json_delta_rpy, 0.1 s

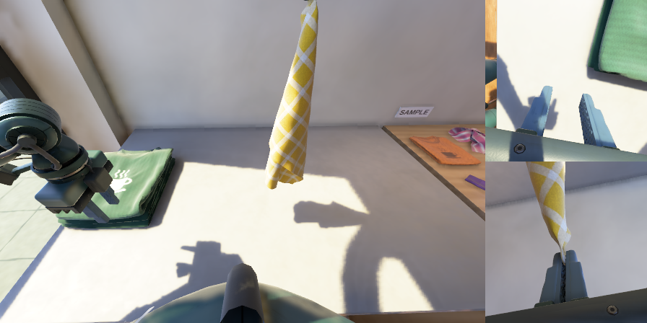R 509 -109 1351, 74 7 -66, -10 100 0, 2. L 347 292 998, 5 0 -100, 100 0 5, 34. Base. Head 0 41. Camera 113 0 1339, 75 0 -66, 0 -100 0

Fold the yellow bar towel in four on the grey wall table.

{"right": {"position": {"x": -0.6, "y": -2.3, "z": -0.2}, "rotation": {"roll": 0.5, "pitch": -1.9, "yaw": 0.5}, "grip": 0.03}, "left": {"position": {"x": 2.0, "y": -2.1, "z": 1.7}, "rotation": {"roll": -1.3, "pitch": 0.0, "yaw": 0.2}}}
